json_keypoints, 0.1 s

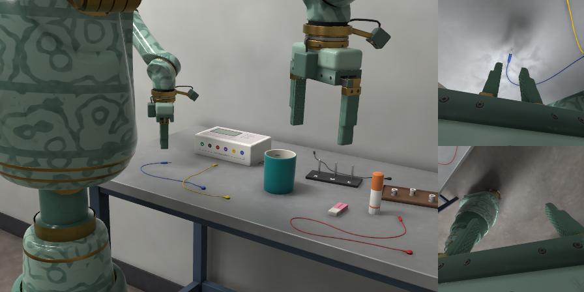R 311 -433 1092, 0 0 -100, 0 -100 0, 110. L 334 292 864, -1 0 -100, -31 -95 0, 30. Base. Camera -183 -1068 1296, 43 85 -29, 89 -45 2
{"right": {"points": [310.9, -433.2, 1211.8, 310.8, -368.1, 1091.9, 310.7, -498.1, 1091.8]}, "left": {"points": [335.2, 291.3, 984.1, 326.9, 268.2, 864.1, 342.1, 315.4, 864.2]}, "base": [0.0, 0.0, 0.000]}

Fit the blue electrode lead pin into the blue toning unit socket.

{"right": {"points": [311.2, -433.3, 1211.7, 311.2, -368.3, 1091.7, 311.1, -498.3, 1091.7]}, "left": {"points": [334.0, 292.9, 983.6, 324.7, 270.0, 863.6, 340.5, 317.0, 863.6]}}
